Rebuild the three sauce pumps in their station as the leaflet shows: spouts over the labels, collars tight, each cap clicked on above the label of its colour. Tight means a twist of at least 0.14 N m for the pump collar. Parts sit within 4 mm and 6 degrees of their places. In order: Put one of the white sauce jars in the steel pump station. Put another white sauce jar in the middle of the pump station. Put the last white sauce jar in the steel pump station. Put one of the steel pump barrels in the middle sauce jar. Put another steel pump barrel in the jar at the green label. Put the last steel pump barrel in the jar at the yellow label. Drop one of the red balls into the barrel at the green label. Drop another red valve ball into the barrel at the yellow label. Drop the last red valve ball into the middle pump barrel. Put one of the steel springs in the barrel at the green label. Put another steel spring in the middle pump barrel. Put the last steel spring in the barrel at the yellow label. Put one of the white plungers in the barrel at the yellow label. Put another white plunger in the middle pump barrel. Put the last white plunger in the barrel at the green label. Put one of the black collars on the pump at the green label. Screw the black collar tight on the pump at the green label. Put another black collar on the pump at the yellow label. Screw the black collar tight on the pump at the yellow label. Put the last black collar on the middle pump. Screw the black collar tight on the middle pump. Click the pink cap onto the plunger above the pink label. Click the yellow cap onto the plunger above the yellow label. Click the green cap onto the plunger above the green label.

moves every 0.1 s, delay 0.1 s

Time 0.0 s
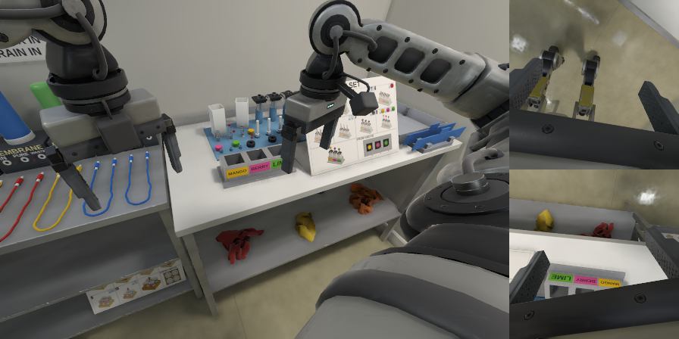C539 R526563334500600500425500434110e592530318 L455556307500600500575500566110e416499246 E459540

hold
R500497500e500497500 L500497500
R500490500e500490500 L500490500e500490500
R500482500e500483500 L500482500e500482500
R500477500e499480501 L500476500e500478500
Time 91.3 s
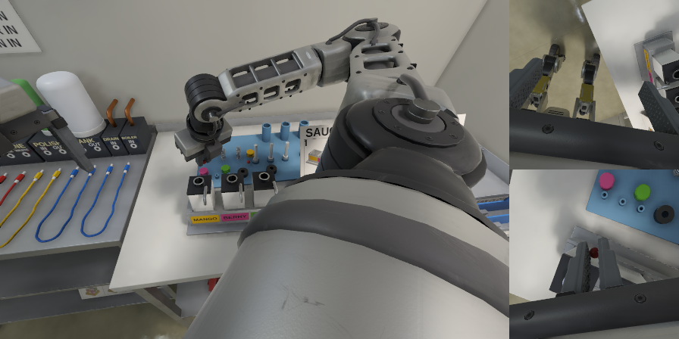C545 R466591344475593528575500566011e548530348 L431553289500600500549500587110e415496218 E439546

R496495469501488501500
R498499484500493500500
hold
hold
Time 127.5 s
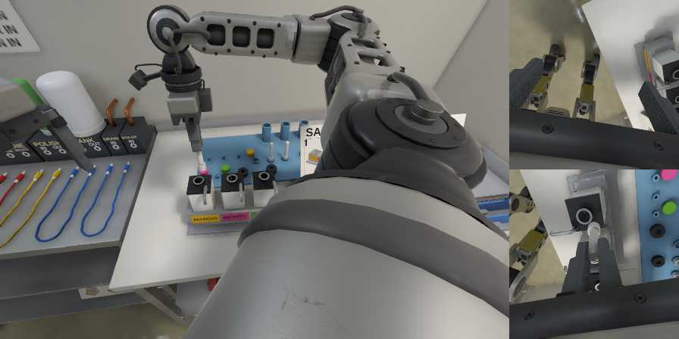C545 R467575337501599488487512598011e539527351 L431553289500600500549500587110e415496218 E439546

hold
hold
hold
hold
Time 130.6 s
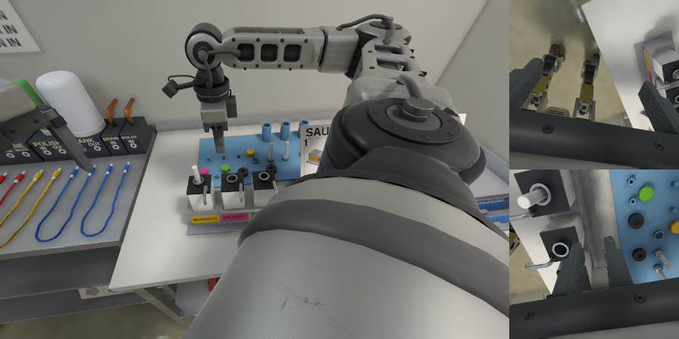C545 R480583350500600500486500599024e551529348 L431553289500600500549500587110e415496218 E439546

R531521536
R531521536
R530521536
R530521536
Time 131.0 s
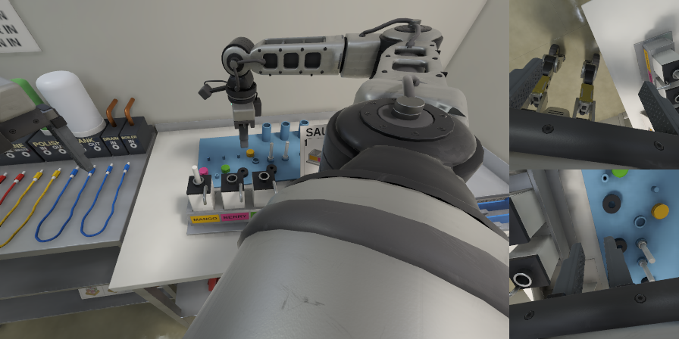C545 R493592365500600500486500599024e560529343 L431553289500600500549500587110e415496218 E439546

R530521536
R530521536e505503497
R530522535
R527523531
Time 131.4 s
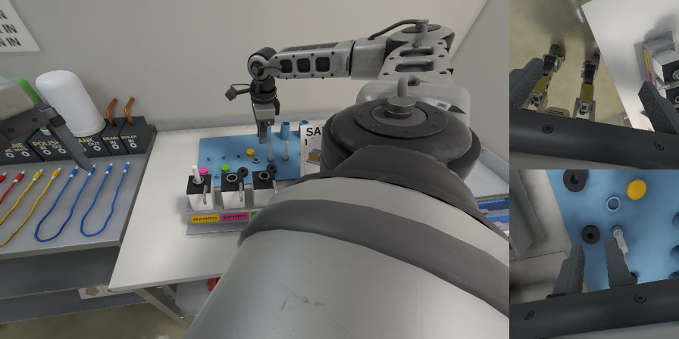C545 R506600381500600500486500599024e564528341 L431552289500600500549500587110e415495218 E439546

R522522526
R513514515
R504505506
hold
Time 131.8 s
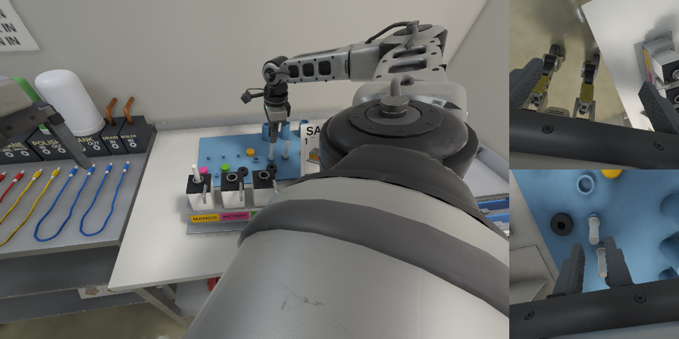C546 R514607390500600500486500599024e563529342 L431552289500600500549500587110e415496218 E439546

hold
hold
hold
R500510499
R499520499
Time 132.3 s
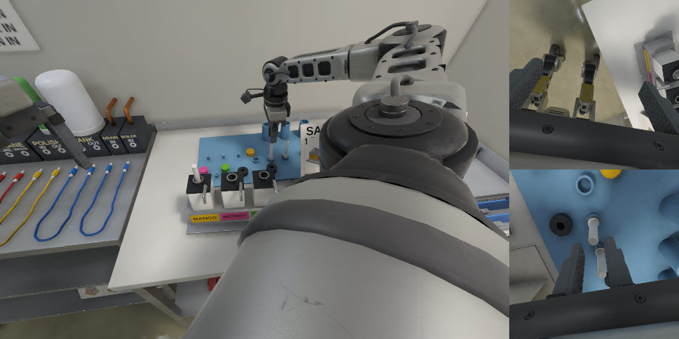C545 R514607390500600500486500599024e563529342 L431552289500600500549500587110e415496218 E439546

R500522499
R500516500
R500508500
hold
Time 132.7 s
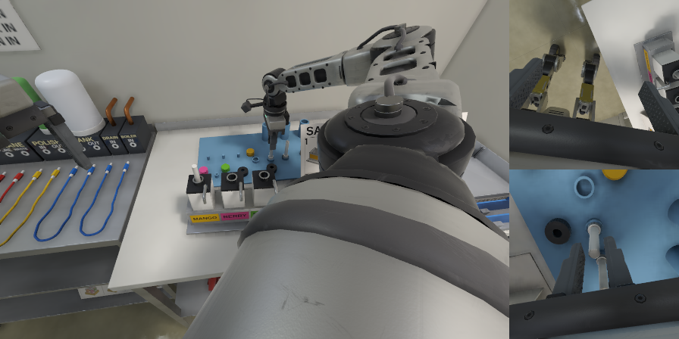C546 R514614389500600500486500599024e560530343 L431552289500600500549500587110e415496218 E439546

hold
R500500500500500500476
hold
hold
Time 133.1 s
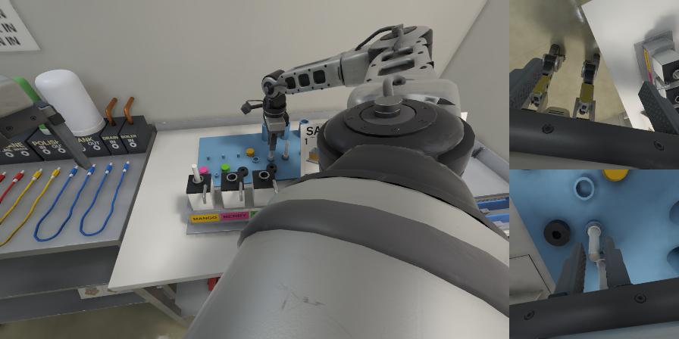C545 R514616390500600500486500599011e560530343 L431552289500600500549500587110e415496218 E439546

hold
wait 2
R500490500
R499479498
R494469489499500500500
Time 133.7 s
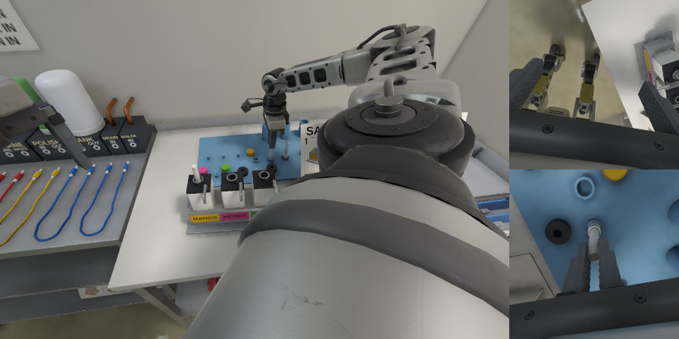C546 R514613390500600500486500599011e560530343 L431552289500600500549500587110e415496218 E439546

R489465478497500500500
R484465469497500499500
R481468464497500499500
R479470462
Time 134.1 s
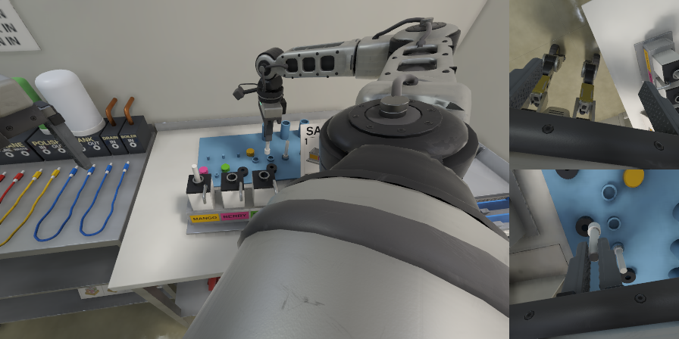C545 R508599379501600497486503599011e565528340 L431552289500600500549500587110e415496218 E439546

R479471461497501500500
R479472461496501500500
R479472461
R478472461497500500500
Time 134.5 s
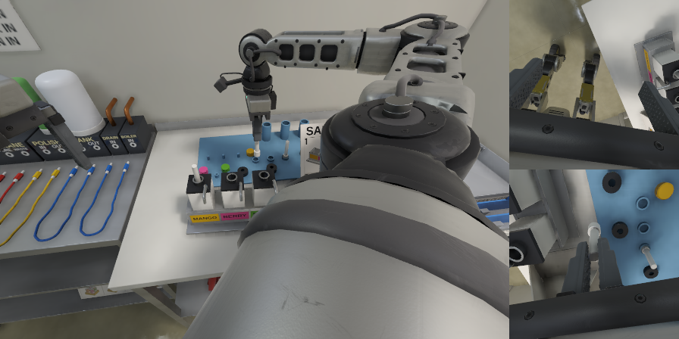C545 R500586363501600494487506599011e566527339 L431552289500600500549500587110e415496218 E439546

R478472460497500499500
R478474460497500499500
R478478460497499500500
R481492464496500500500
